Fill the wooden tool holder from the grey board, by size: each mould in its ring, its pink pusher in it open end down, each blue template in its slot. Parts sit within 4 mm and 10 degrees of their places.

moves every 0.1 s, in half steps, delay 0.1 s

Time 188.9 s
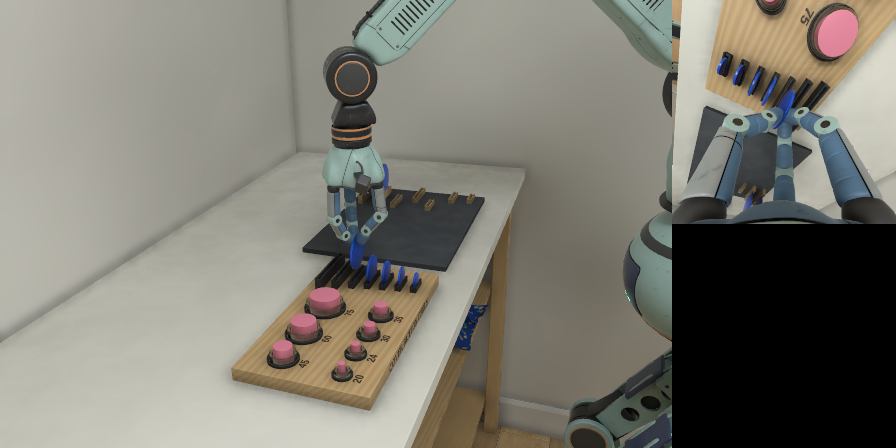C522 R501603479500600500408500538000t500491646i505504646m495504646e569486485

R498514499
R498518499
R500516500
R500514500
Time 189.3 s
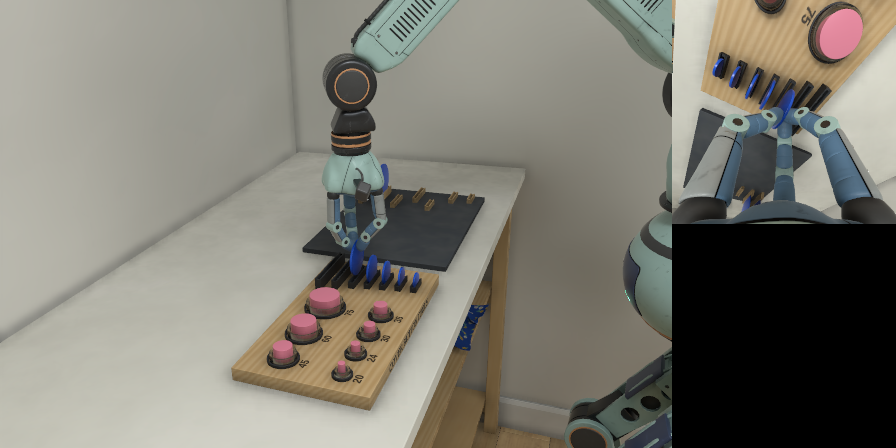C522 R501606479500600500407500537000t500491646i505504646m495504646e567488485

R500512500
R500510500
R500506500t500516491i480487485m519488486
Rt500506497i493495496m507496496
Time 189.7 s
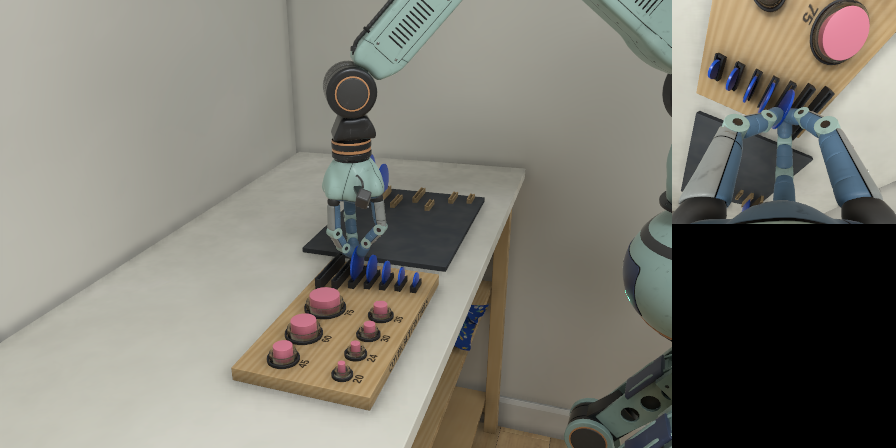C522 R501608479500600500407500537000t500491646i505504646m495504646e566489485

Rt500499500i501500500m499500500
R500502500t500497500i502501500m497501500
Rt500496499i504502499m496502499
hold
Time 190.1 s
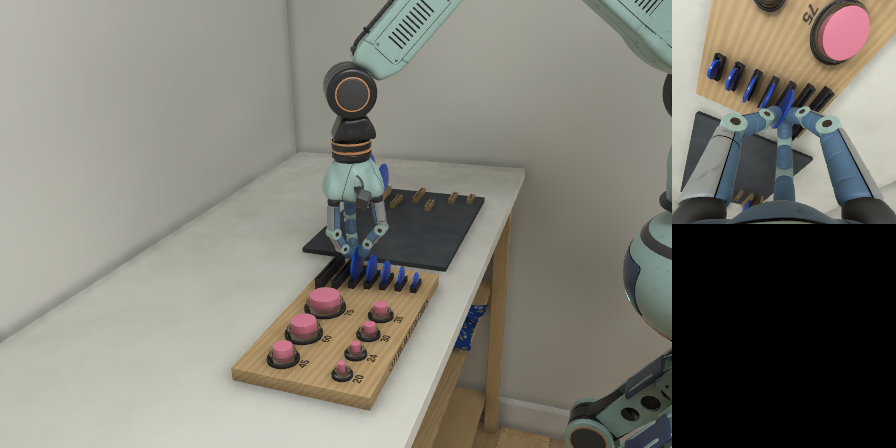C522 R501608479500600500407500537005t500487646i508506646m492506646e566489485

Rm498501500
Rt500500501i503501501m497501501
Rt500498501i504502501m496502501
R500498500
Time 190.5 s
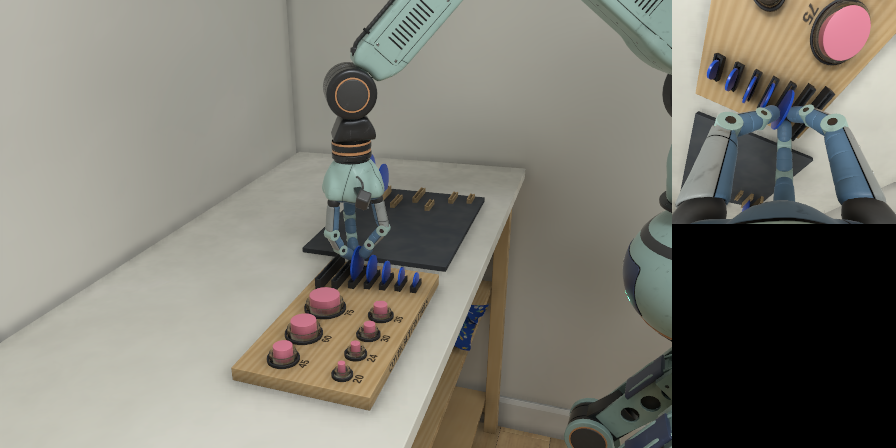C522 R501608479500600500407500537011t500485647i511507646m489507646e566489485

hold
hold
R500496500i501500500m499500500
R500484500
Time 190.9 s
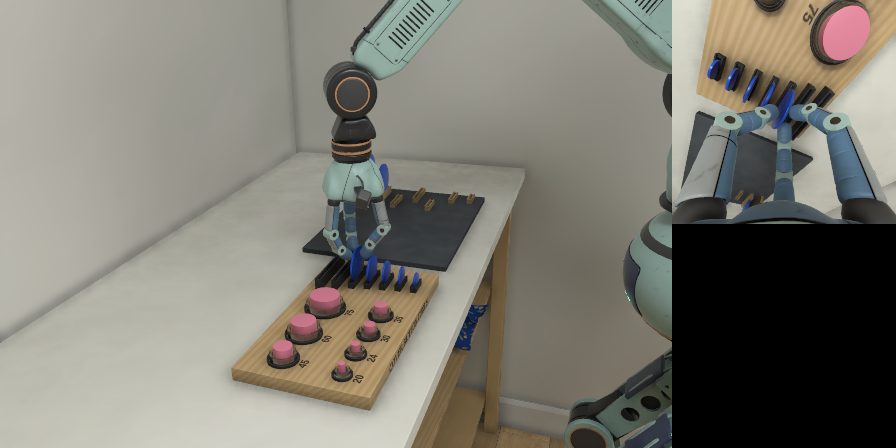C522 R501608479500600500407500537016t500484647i513508647m487508647e566489485

R500470506t500499500i501500500m499500500
R506466534
R511470564
R515482588
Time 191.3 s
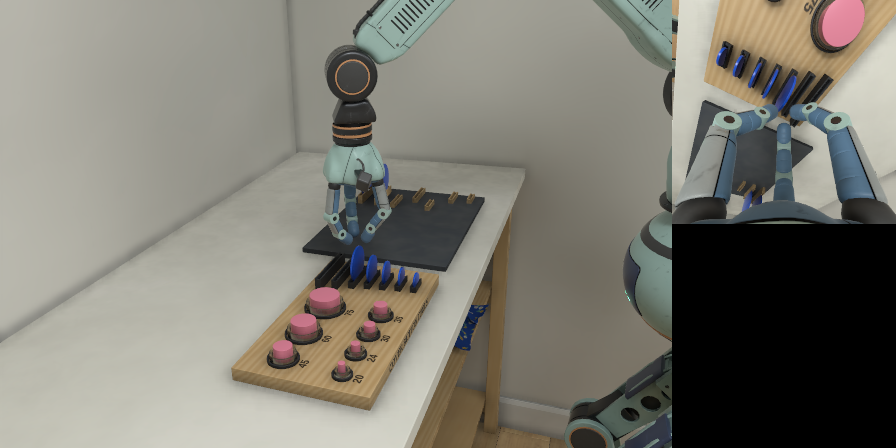C522 R502601486500600500407500537017t500483647i514508647m486508647e570485489

R517488604
R519492610
R519492608
R518492606
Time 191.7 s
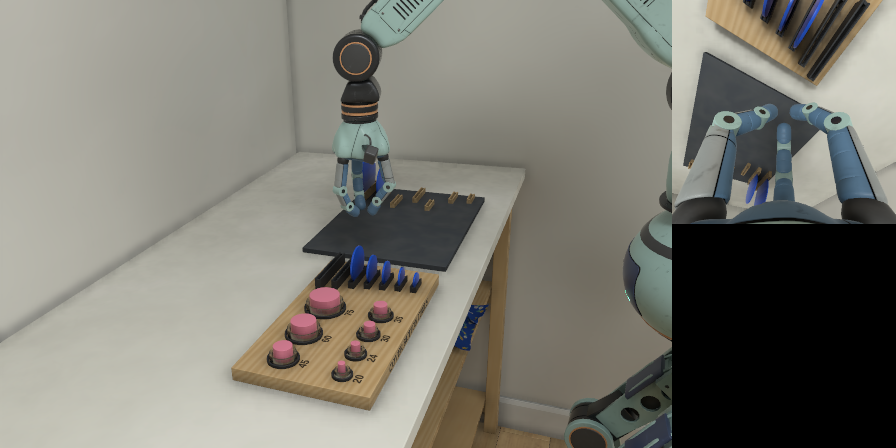C522 R506599510500600499407500537017t500483647i514508647m486508647e573483498

R518494606
R519494608
R519494608
R519494605
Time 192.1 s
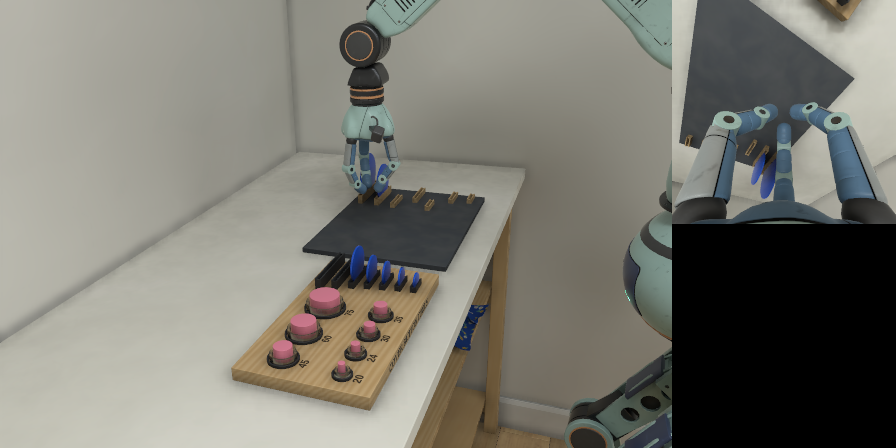C522 R509597534500600499407500537017t500483647i514508647m486508647e575485508

R519494608
R519494608
R518496606
R518498606
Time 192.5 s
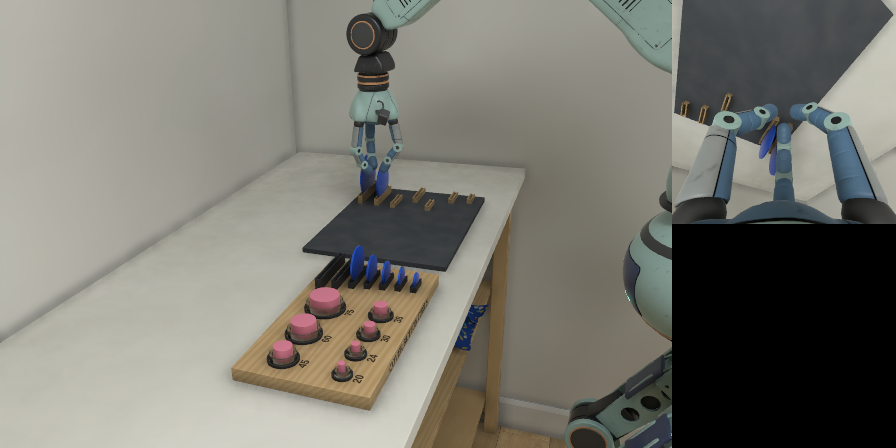C522 R514596558500600499407500537017t500483647i514508647m486508647e576489519

R517498604
R516500589
R515506575
R508514546
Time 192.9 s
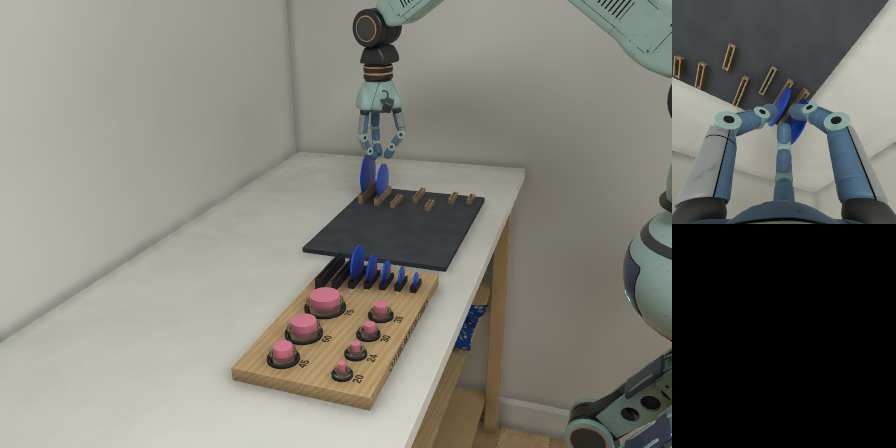C522 R517596578500600499407500537018t500483647i514508647m486508647e576495528

R503520521
R499514504
hold
R500502497500502500500
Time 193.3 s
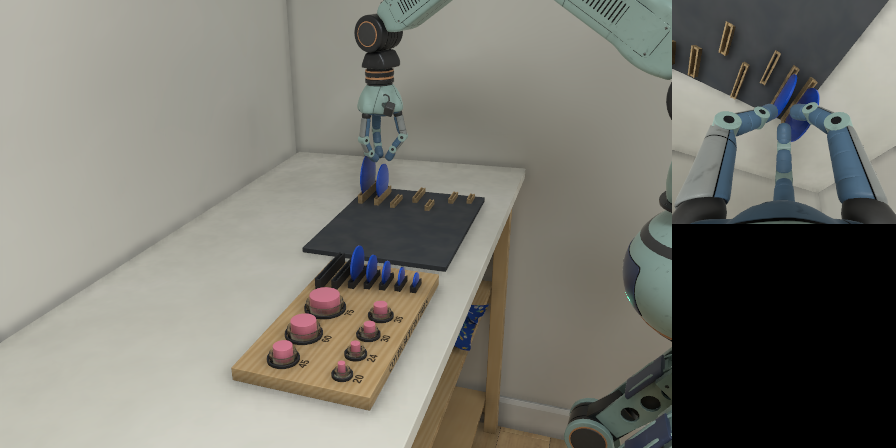C522 R517599581500600500407500537018t500483647i514508647m486508647e576497530

hold
R500500500
hold
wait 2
R500510500
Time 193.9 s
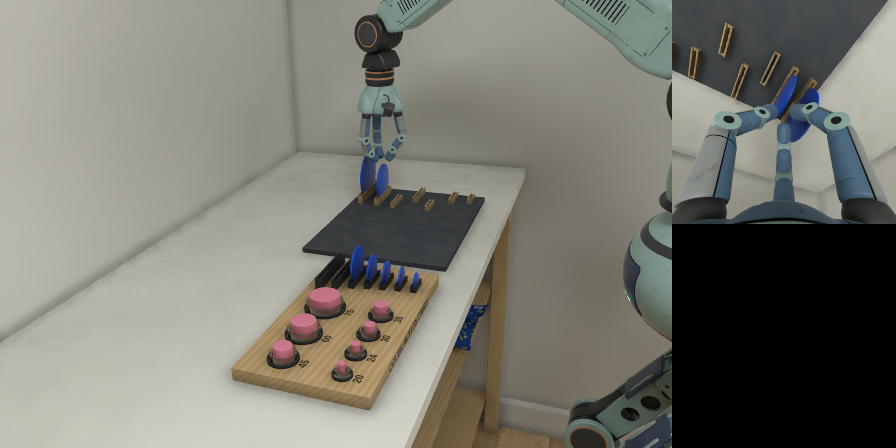C522 R517599581500600500408500538018t500483647i514508647m486508647e576497530

R499520502
R497526500
R498524499
R500516500
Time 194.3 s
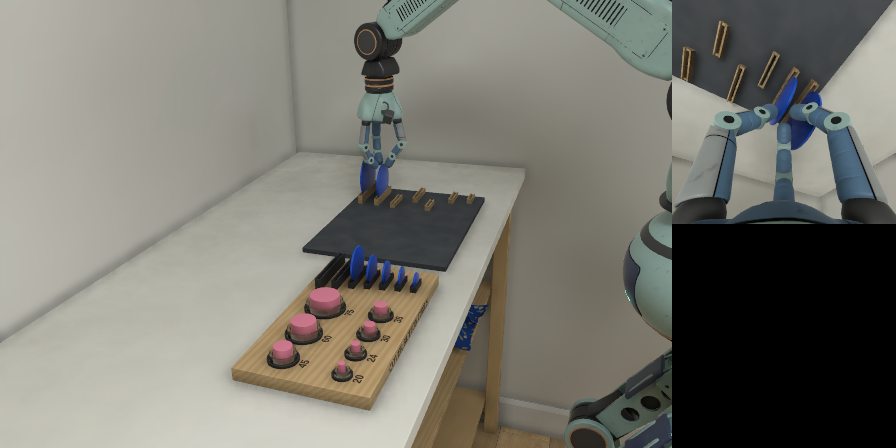C522 R517604581500600500408500538018t500483647i514508647m486508647e575500531

R500508500
R500504500
hold
hold
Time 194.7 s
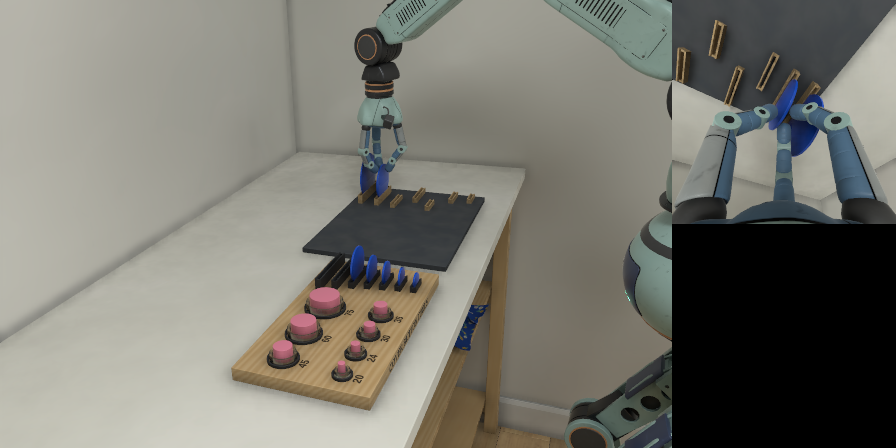C522 R517605581500600500408500538018t500483647i514508647m486508647e574500531

Rt500505500i496497500m504497500
hold
Rt500505500i495497500m504497500
Rt500505500i495497500m505498500
Rt500505500i495497500m505498500
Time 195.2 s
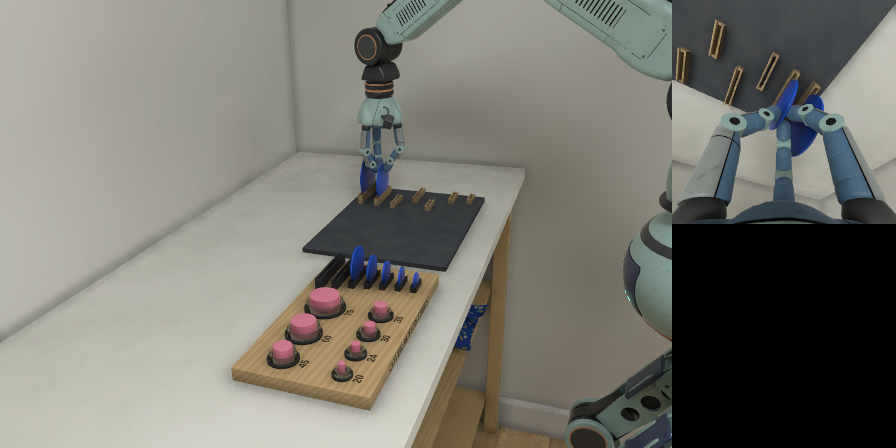C522 R517605581500600500408500538007t500488647i510506647m490506647e574500531

Rt500500499i495497500m503499500
Rt500505497i493496496m506496496
Rt500514492i484490488m515490489
Rt500522487i477486480m523485481
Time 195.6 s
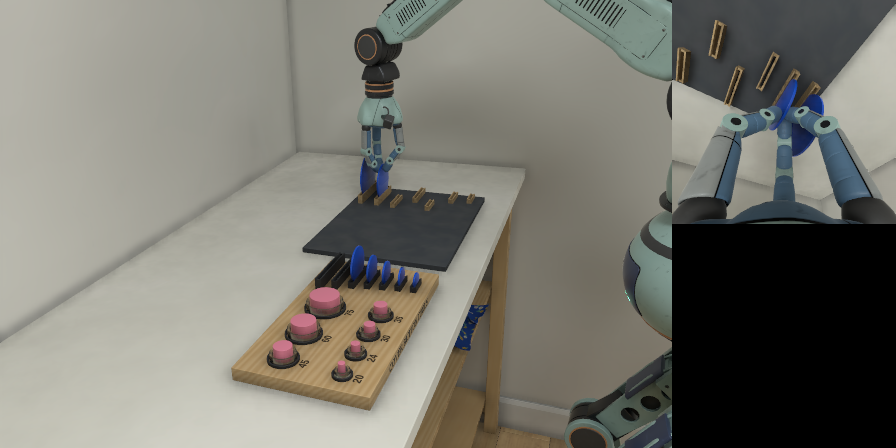C522 R517605581500600500408500538001t500490646i506504646m494504646e574500531

Rt500523486i476485479m525485479
R500492500
R500476500
R496466483i477484480
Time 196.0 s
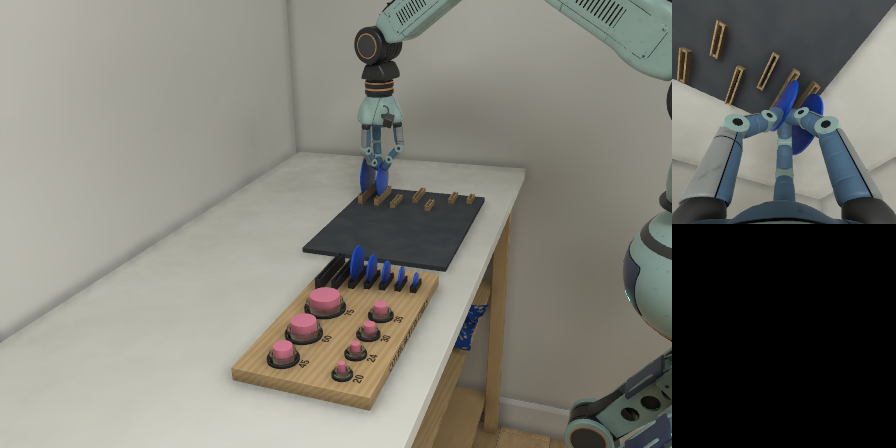C522 R517603581500600500408500538000t500491646i505504646m494504645e575499531

R490466453
R484476423
R478484405
R476490398
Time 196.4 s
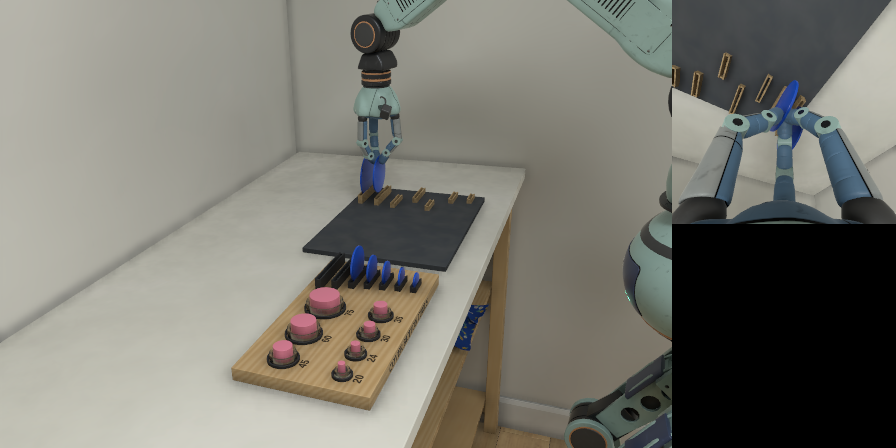C522 R514598566500600500408500538000t500491646i505504646m495504645e575492522

R476492396
R477492394
R477494394500498500500i478483480
R477494394
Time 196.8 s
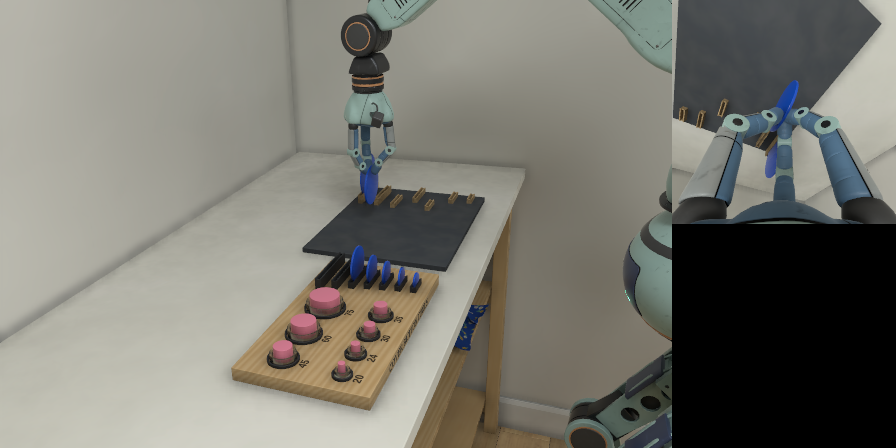C522 R509596542500600501407500537000t500491646i505504646m495504645e575486511

R477494394
R476494396
R476494396
R476494396
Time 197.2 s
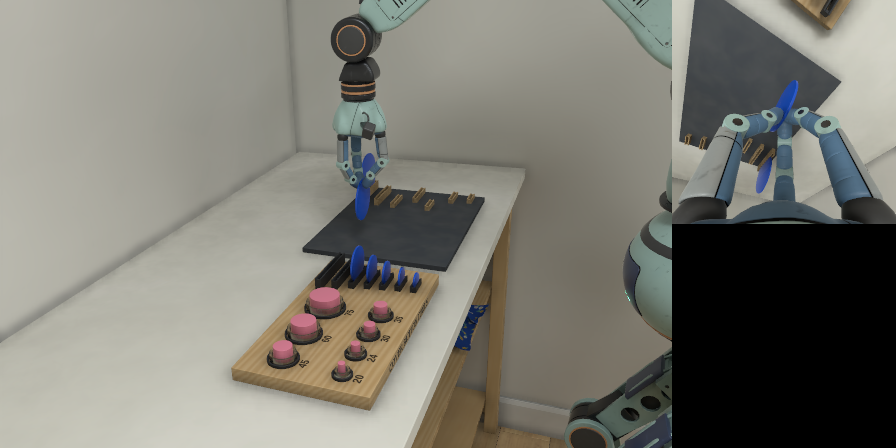C522 R503595519500600501407500537000t500491646i505504646m495504645e574484501

R477494394
R477494394
R476494396
R476500404
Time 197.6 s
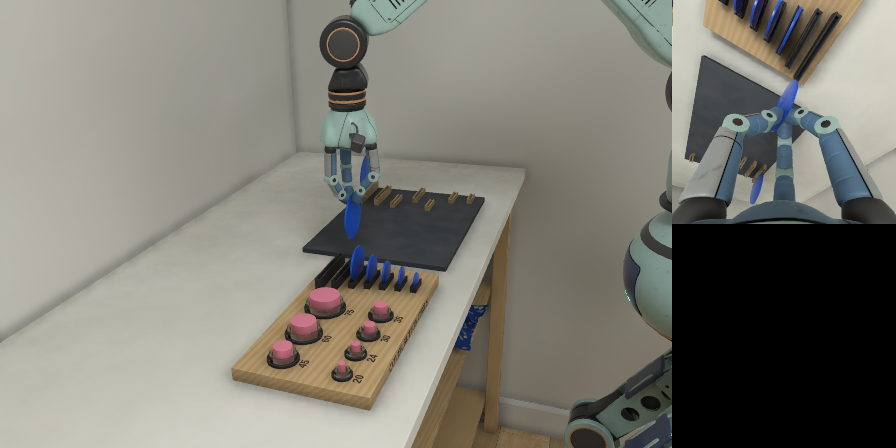C522 R499593495500600501407500537000t500491646i505504646m495504645e572484492

R480504415i479482480
R488512440
R495518469
R498516490
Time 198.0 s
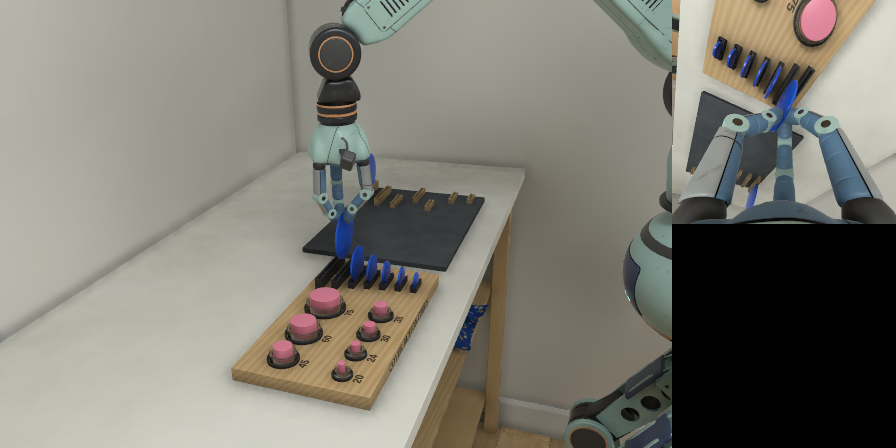C522 R496596482500600500407500537000t500491646i505504646m495504645e569486486

R498510499
hold
hold
hold
R498506499500504500500
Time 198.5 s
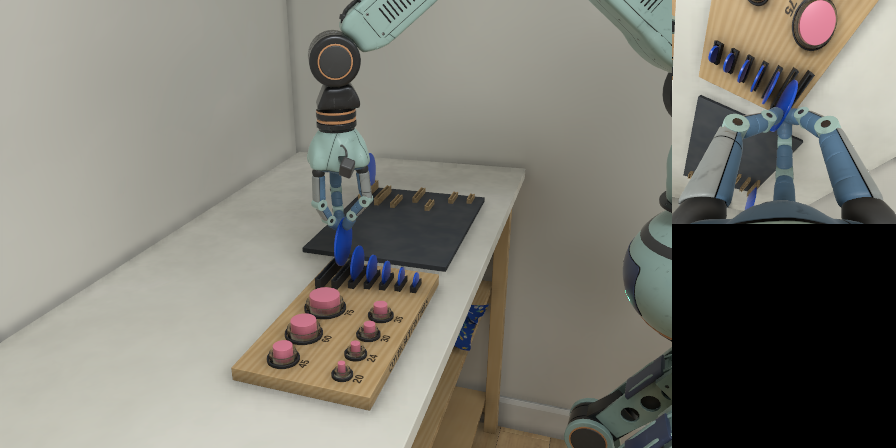C522 R495597482500600500407500537000t500491646i505504646m495504645e568487486

R497514497500506500500
R498518499500504500500
R500518500
R500518500
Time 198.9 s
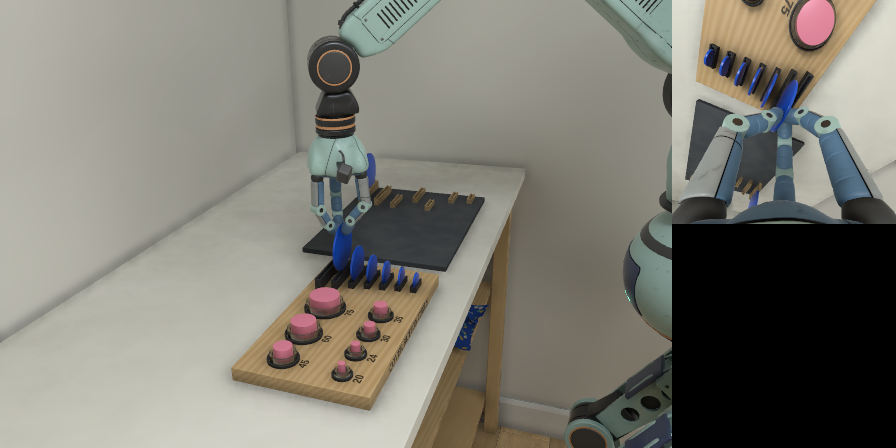C522 R495600481500600500408500540000t500491646i505504646m495504645e566489486

R500516500t499521486
R500510500t499522486i480481480
R500506500t499517490i483487486m518489486
Rt500506497i494495496m507496496
